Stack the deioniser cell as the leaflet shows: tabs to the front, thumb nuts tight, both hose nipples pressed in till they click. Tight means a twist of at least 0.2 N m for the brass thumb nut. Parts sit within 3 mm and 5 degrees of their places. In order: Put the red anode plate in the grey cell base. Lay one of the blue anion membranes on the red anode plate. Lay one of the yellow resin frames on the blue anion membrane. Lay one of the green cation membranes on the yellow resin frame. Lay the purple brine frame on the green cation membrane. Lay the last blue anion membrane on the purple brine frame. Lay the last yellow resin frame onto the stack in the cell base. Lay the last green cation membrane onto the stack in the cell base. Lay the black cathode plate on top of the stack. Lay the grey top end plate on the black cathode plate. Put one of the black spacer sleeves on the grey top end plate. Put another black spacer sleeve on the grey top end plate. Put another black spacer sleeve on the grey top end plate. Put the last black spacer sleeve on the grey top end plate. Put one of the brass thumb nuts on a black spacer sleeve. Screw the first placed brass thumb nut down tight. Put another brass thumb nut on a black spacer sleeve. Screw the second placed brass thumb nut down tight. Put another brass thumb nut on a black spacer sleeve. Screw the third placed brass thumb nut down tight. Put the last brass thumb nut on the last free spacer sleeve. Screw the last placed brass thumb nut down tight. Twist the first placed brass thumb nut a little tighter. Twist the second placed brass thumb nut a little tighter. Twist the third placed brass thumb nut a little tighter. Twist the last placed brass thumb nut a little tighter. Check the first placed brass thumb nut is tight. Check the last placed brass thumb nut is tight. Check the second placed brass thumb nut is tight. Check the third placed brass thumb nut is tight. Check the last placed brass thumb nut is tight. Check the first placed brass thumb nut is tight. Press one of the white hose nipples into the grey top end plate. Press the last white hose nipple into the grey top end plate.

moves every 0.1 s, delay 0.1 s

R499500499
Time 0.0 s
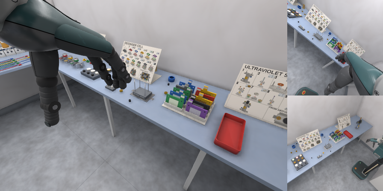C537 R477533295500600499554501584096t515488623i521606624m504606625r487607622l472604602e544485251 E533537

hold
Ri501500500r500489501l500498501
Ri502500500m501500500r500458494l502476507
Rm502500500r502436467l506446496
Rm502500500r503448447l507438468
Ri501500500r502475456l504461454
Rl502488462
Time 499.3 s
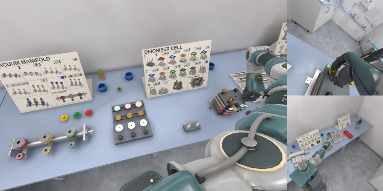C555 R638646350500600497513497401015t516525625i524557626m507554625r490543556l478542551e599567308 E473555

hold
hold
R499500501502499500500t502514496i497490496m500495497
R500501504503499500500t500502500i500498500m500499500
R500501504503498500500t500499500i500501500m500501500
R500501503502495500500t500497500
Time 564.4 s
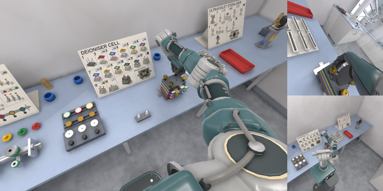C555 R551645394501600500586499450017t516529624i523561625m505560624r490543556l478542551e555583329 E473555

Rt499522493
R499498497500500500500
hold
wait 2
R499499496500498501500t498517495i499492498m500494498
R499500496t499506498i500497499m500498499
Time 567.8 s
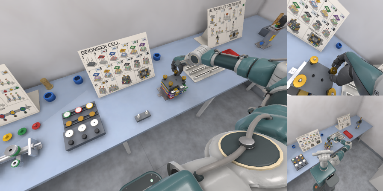C555 R550645395500600500461500592022t516528625i524565625m506564626r490540566l478539559e600566307 E473555

R499499499500504500500i500496500m500499500
R500500497500515500500i500495500
R499500497500526500500t500503500i499500500m500497499
R499499497500534500500t501511497i499496498m500493497r500500499l501500499
R500499498500541500500t502519494i498492497m499488495r500500497l501500497
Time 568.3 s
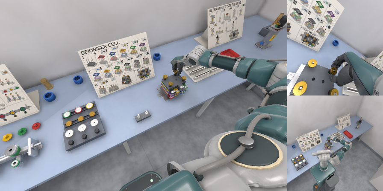C555 R550645395500600500485500599020t515527625i524562626m507563626r490540566l478539559e599568308 E473555

R500500498501551500500t502523492i498489496m499485494
R500499498501558500500t502521493r500500497
R500499498501560500500r500500497l500500498
R500499498500560500500t501521493l501500498e459521526
R500499497500560500500r500500497l501501498
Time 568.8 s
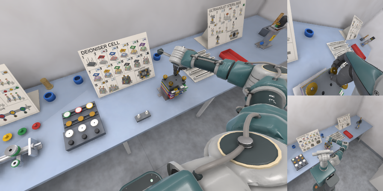C555 R551645395500600501568499573017t516530624i523561625m507562626r490540561l479539556e586578317 E473555

R499499497500560500500r500500497l500501498
R499499496500560501500t499515496i499494498m499490496l500500498
R499499496500560501500t499516495r500501497l500500498
R499500497500558500500t500518494i499492498m499488495l500501498
R498500496500545500500t500522492i499491497m499487494
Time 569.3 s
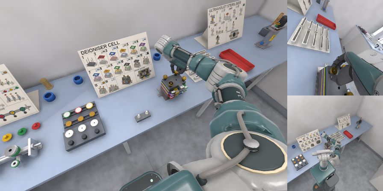C555 R551645395500600501598500479017t516529624i523561625m506561626r491541558l479540552e560584327 E473555

R498499496500524500500r499501499
Rt500521493l500501499
Rr499502499
hold
R499498497500500500500
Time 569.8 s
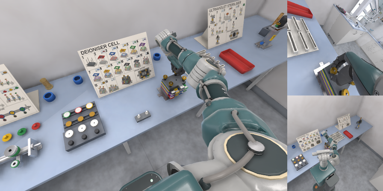C555 R551645395501600501586499449016t516529624i524560625m506561626r490543556l478542551e554584329 E473555

hold
hold
hold
R499499497500498501500t499518494i498492497m500490495
Rt499508498i499497499m500496498
R499499497500497501500t500499500i500501500m500501500
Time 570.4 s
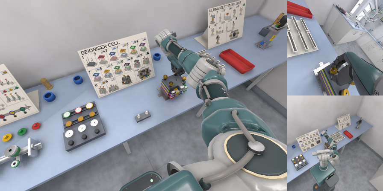C555 R551645395501600500586499450017t516529624i524561625m505561625r490543556l478542551e554584329 E473555

R499500497500494500500t500499500i500501500m500501500
R499500498500477500500t500498500i500502500m500502500
R500499499500459500500t499498500i500502500m500502500
R501499499500449500500t499496500i500504500m500505500
R501499499500447500500i499505500m500507500r500499502l500499501
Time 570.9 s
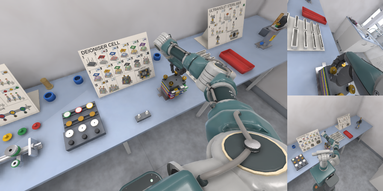C555 R551645395501600501600499494024t516526624i525565625m505564626r490543556l478542551e567585325 E473555

R499499499499447500500t499498500m501505500r500498506l501498505e546487482
R499499499499447500500t499500500r500499505l500498504
R499499499500447500500r500497505l501498506
R500499499500447500500r500498504
R500498500500447500500l501500504
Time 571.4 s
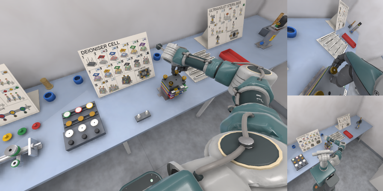C555 R550645395501600500572499569030t515524624i524569625m506569626r490540562l478539557e584579317 E473555

R500499500500447500500l500500502
R500499500500446500500r500501501
R500499499500448500500r500501501e518478488
R500498500500455501500r500501501
R500497501501465501500
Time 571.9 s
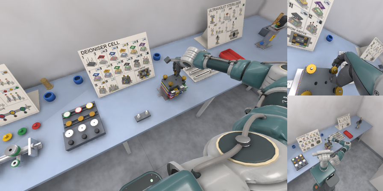C555 R550646395502600499483501599030t515524624i524569625m506569626r490540565l478539559e599568308 E473555

R500498501501476501500
R500498500501485501500r500500501
R500498499
R500498499500498500500
hold
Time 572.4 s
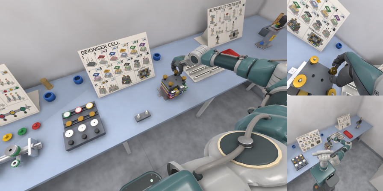C555 R550645396501600500460500592030t515524624i524569625m506569626r490540566l478539559e600567307 E473555

R499499499
hold
Rt500505500i500495500m500494500
hold
R499499498500501500500t500505500i500495500m500494500
R499499498500502500500t500499500i500495500m500494500
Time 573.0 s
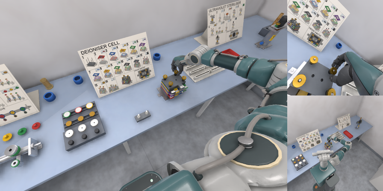C555 R550645396501600500460500592023t515527625i524565625m506564626r490540566l478539559e600567307 E473555

R499499499500502500500i500495500m500494500
R499499499500502500500i500494500m500499499
R499500498500509500500t501507499i500498499m500497498
R499500497500521500500t502517496i499496498m499494497r500501498l501501498
R499500497500531500500t502523493i498493497m499490496r500500497
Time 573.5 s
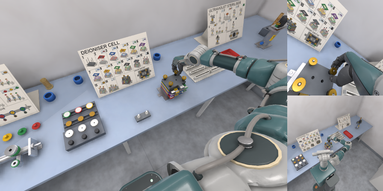C555 R550645396501600500474500596019t515528624i524561625m506561626r490540566l479539559e600567307 E473555

R499499498501538500500t502519494l501501497
R499499498501548500500t502519494i498491497m500488495r500500497
R499499499501556501500t503521493i498489496m500487494r500500497l500500498
R499499498501560501500r500500497l500500498
R499499498500560500500r500500497l500500498
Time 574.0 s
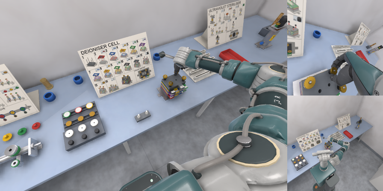C555 R550645396500600501553500585017t514529624i524561625m507561626r490540561l479540555e591575313 E473555

R499499498500560500500t503522493l500501498e454522527
R499499498500560500500r500501497l500501498
R499499497500560500500
R498499497500553500500i499491497r500501498l500501498
R498499497499533500500
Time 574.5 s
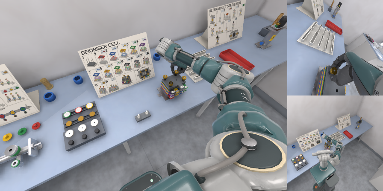C555 R551645395501600501600499501017t514529624i524560625m507561625r490541558l478541552e569585324 E473555

hold
Rr500501499l500500499
R499499498500500500500
hold
Rt503520494m499489496r500501499
Rt501509498i499496499m500495498
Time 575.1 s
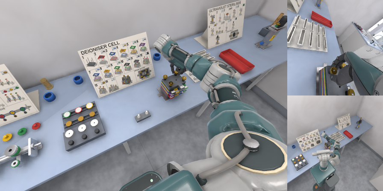C555 R551645395501600500599499489017t515529624i525561625m506561626r490542556l478542551e565585325 E473555

R499499498500499500500t500499500i500501500m501500500r500499500
R499499498500498500500t500499500m500501500r500499501
R499499498500497500500t500498500i500501500m500501500
R499499499500485500500t500498500i500502500m499502500
R500499499500466500500t500496500i500503500m500503500e531492489
R501499499500453500500i499506500m500506499r500499502l501498502
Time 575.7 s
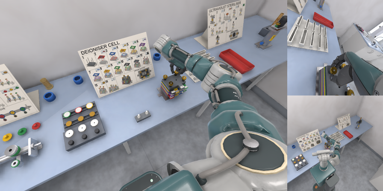C555 R550645395501600500600499504023t515527624i525564626m507565626r490542557l478542551e571584323 E473555

R501499498500449500500t500498500m500506499r500499506l501498505
R500499499500448500500m500503499l500499504
R499499499500448500500l500499503
R500499499500448500500r500500502l500499504
R500499499500448500500r500500502l501499504
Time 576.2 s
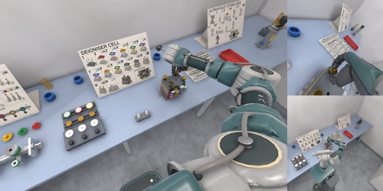C555 R550646395501600500561500580031t515524624i524570626m507570625r490540562l478539556e591576313 E473555

R500498500500449500500e525478483
R500498500500450500500r500500502
R500498500500455500500r500500502
R500499500501462500500
R500498500501473501500
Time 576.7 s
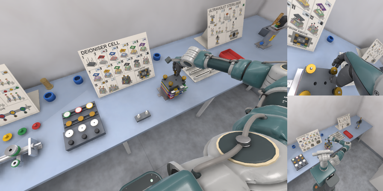C555 R550646395502600499488501599031t515524624i524570626m507570625r491540565l479539559e599569308 E473555

R500498500501482501500
R500498499500490501500
R500499499500496500500
hold
hold
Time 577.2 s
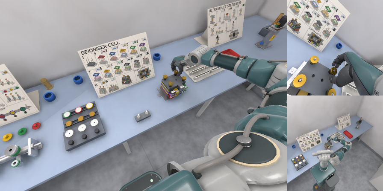C555 R550645396501600500459500591031t515524624i524570626m507570625r490540566l479539559e600568307 E473555

Rt500501500i500498500
R499499498500501500500t500505500i500494500m500496500
hold
R499499498500502500500t500505500i500494500m500496500
R500499499t501500500i500494500m500496500
R500499499500502500500t500499500i500494500m500496501
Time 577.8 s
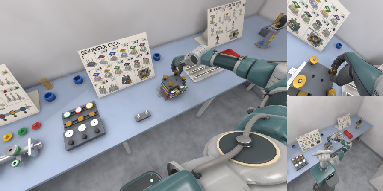C555 R550645396501600500461500592022t515528625i524563626m507566625r490540566l479539559e600568307 E473555

R499500499500504500500i499499499m500496500
R499500498500515500500m500495500
R499500497500527500500m500494500
R500499497500535500500m500497500
R499499498501542500500t501509498i500496499m499497498r500500499
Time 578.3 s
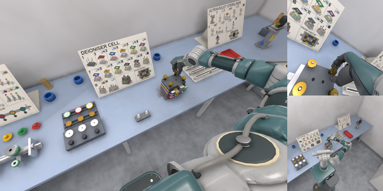C555 R550645396500600500485500599021t514526625i523562625m507561626r490540566l479539559e599569307 E473555

R499500498501551500500t502518496i499492498m499493496r500500497l500501498
R499500498501558500500t503525492i498488496m499489494l501500497
R499499498501561500500r500500497l501500497
R499499498500561500500i498488496m499488494r499500497l501500498e457523526
R499499498500560500500m499489495l500500498
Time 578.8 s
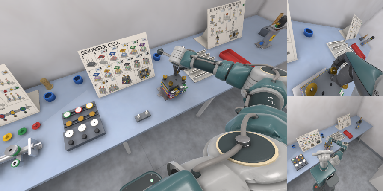C555 R551646396500600501570499572017t514529624i523561625m506560625r491540563l479539556e585580317 E473555

R499499498500560500500r500500497l500500498
R498499498500559500500
R498499497500544500500r500501497l500501498
R498499497499522500500
hold
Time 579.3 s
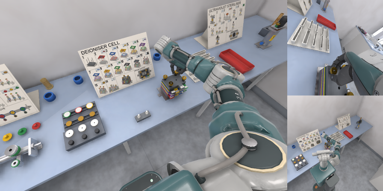C555 R551646395501600501600499491016t514529624i524561625m506560625r490541559l479540553e566586325 E473555

Rt503518495i498490497m500491497r500501498l500501498
Rt503516495i499491497m500492497
Rt502510497i499494498m500495498l500500499
R499499499500499500500t500503499i500498499m500499499r500500501l500499501
Rt499500500i499500500m500500499r500499501
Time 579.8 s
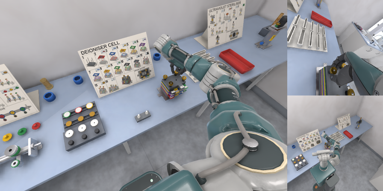C555 R551646395501600500599499490018t515528624i524562625m506561626r490542557l478540552e565586325 E473555

R499499499501498500500t499499500i500501500m500501500
R499499499501492500500t500498500i500502500m499502500
R500499499500475500500t500498500i500502500m499502500e523494492
R500499499499459500500t500495500i500506500m500507500r500500502l501500502
R501499499500450500500t500498500m501507499
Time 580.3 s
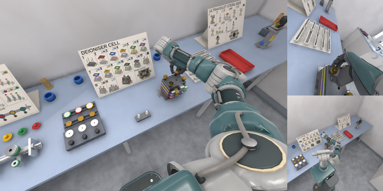C555 R551646395501600500598499520025t514525624i524566626m505565626r490541558l478540553e573584322 E473555

R500499498500448500500t501499500m501505500r500501504l501499505
R500499499500448499500i500501500m500501500r500500504
R500499499500448499500r500500504l500500504e537478480
R500499499500448500500l500500502
R500498499500449500500r500500502l500500502
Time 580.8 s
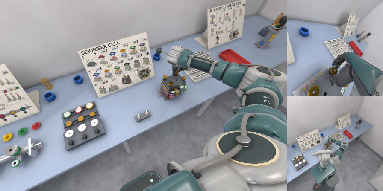C555 R550646395501600500545499589030t515524624i524569626m506569625r490541564l479539558e593575312 E473555

R500499499500450500500r500500502
R500498500500452500500
R500498500500458500500r500499501
R500498500500467501500
R500499500500477501500
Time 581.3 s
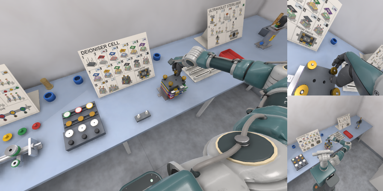C555 R550646395501600500471501596030t515524624i524569626m506569625r491540566l479539560e600568307 E473555

R500499500501486501500
hold
R500499498500498500500
hold
hold
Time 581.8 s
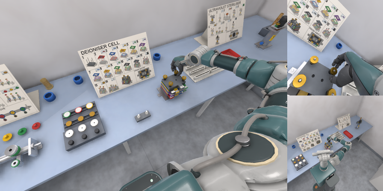C555 R550646396500600500459500591030t515524624i524569626m506569625r491540566l479539560e600568307 E473555

Ri500499500m500499500
R499499499500501500500t500505500i500494500m500495500
hold
R499499498500502500500i500494500m500495500
Rt500499500i500494500m500495500
R500499498501502500500i500494500m500495500
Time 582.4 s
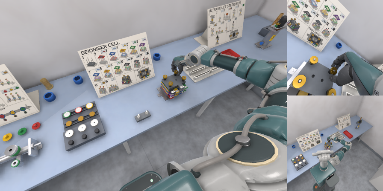C555 R550646396500600500461500592021t515527625i524563626m506563626r491540566l479539560e600568307 E473555

R499499498500504500500i500499500m500494500
R500500497500515500500t500502500i499497499m500499499
R499500497500527500500t501511498i499493498m500496498r500500499l500500499
R500500497500535500500t502519495i498489497m500492496r500500497l501500497
R500499498500543500500t503523492i498486495m500488494
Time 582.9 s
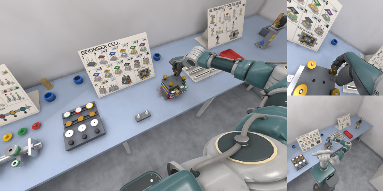C555 R550646395500600500492500600017t514529624i525560626m506561626r491540565l479539559e599570307 E473555

R500499498501552500500t503521493r500500497
R499499498501558500500t502519494m499488495r500500497l501500497
R499499498501560500500t503521493i496486495m499488495
R499499498500560500500t503522493r500500497e457523526
R499499498500560500500r499500497l500500498
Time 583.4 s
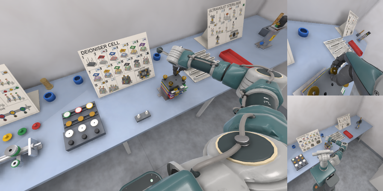C555 R551646395500600501577499564016t514529624i525560626m506560625r491540560l480539555e585581316 E473555

R499499498500560501500l500500498
R499499497500559501500
R498499497500544500500t504523492r500501498l500501499
R498499497t504522493i497487495l500501499
R498499497500505500500t504521493
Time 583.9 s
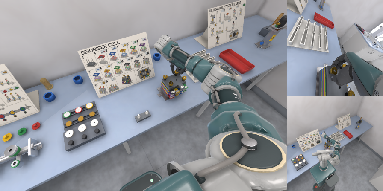C555 R551646395501600501599499490016t515529624i525560626m506560625r490540557l479540552e565587324 E473555

Rt504522493i497486495r500502499l500501499
Rt503523492
Rt501515496i498491497m500493497r500501500
Rt500503499i499498499m500498499r500499500l500499500
R499499498499498501500t500499500i500501500m500501500l500499501
R499499499499497501500t500498500i500501500m500501500r500499500
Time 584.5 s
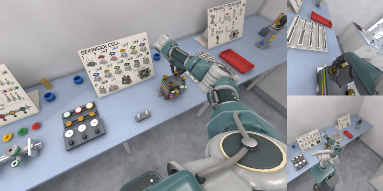C555 R551646395501600501599499489018t516528624i525561626m506561626r490541557l478540552e565587325 E473555

R499499499500491500500t499498500i499501500m500502500
R499499499500475500500t499498500i499502500m500502500e522494493
R500499499500458500500t499494500i500508499m500508499r500499502l501500502
R501499499500449500500t500497500i499508498m500508499r500500506l500500503
R500500499500448500500t500499500i499506499r500500505
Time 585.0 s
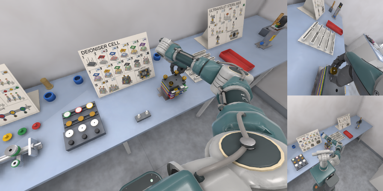C555 R551645395501600500593499537031t515523624i525568625m506568625r491540559l478540554e578584320 E473555

R499499499499448500500i499501500m500501500r500499504l500500502
R499499499499448500500r500500502l500500502
R499499499500448500500r500500502e534476480
R500499499500448500500l500500502
R500498499500449500500r500500502
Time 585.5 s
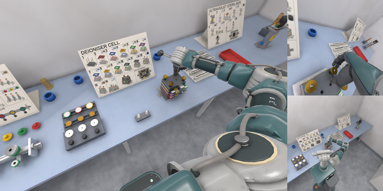C555 R550646395501600499529500596031t515524624i524570625m506569625r491540564l478540557e595573310 E473555

R500498500500452500500r499500502l501499503
R500499500501458501500
R500499500501466501500
R500498500501477501500
R500498500500486500500
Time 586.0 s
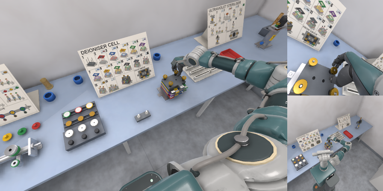C555 R550646396501600500464500593031t515524624i524569625m506569625r490540566l479539560e600568306 E473555

R500498499500494500500
R499499499
hold
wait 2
Rt500505500i500495500m500496500
R499499498500501500500
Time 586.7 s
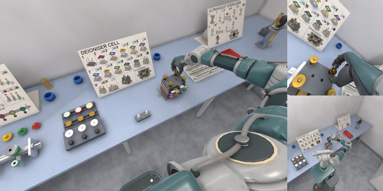C555 R550645396501600500459500591029t515525624i524569625m506569625r490540566l479539560e600568307 E473555

R499499498500502500500t500505500i500495500m500496500
Rt500499500i500495500m500496500
R499499499500502500500t500499500i500495500m500496500
R499499499500504500500i500495500m500496500
R499500498500515500500i500500499m500496501
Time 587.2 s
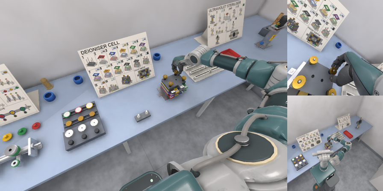C555 R550645396501600500463500593021t515526625i524561626m506562625r490540566l479539560e600568307 E473555

R499500497500527500500i500501500m500496501
R499499497501535500500m500495500
R499499498501542500500t501509498i499495499m500497498
R500500498501551501500t501517495i499491497m500492495r500501497l500501498
R499500498501558501500t502524493i498487496m499489494r500500497l501500497
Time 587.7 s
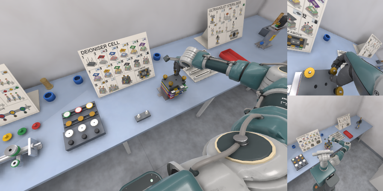C555 R550646396500600500524500597018t514528624i524561625m506561626r490540566l479539559e596573309 E473555

R499499498500561500500t503523493l501500497
R499499498500561500500m499489495r500500497l501501498e455526526
R500499498500560500500l501501498
R500499498500560500500i498488496r500500497l500500498
R499499498499560500500t505522493r500500497l500500498e443512525
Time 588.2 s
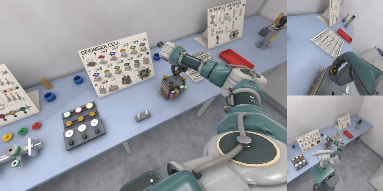C555 R551646396500600501592500539016t513529624i524560625m506560625r490540561l479540555e581584318 E473555

R498499497499544500500
R498499497499521500500r500501497l500501498
R499499497500505500500
hold
Rt503518494i497490496m500492496r500501498l500501498
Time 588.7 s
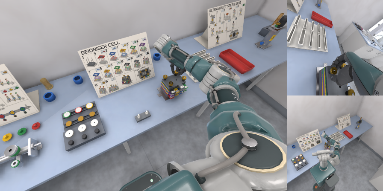C555 R551646395501600501599499490016t515529624i525560626m506560625r490541558l478541552e565587325 E473555

Rt502510497i498494498m500496498r500501499l500501499
Rt500502500i500498500m500499500r500500501l500500501
R499499499500499500500t500499500i501500500m500501500r500499501l500499501
R499499499500498500500t500499500i500501500m500501500
R499500499500492500500t500498500m500502500
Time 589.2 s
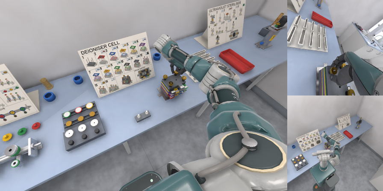C555 R551646395501600500600499491019t515528624i525562626m506562626r490540558l478541552e565587325 E473555

R500500499500475500500t500498500i499502500
R500499499500459500500t500495500i500507499m500507499r500500502l501500502
R501499499500450500500t500497500i499507499m500507499
R500498499500448500500t500499500r500501505l501499505e544483480
R500499499500448499500i499501500m500502500r500499504
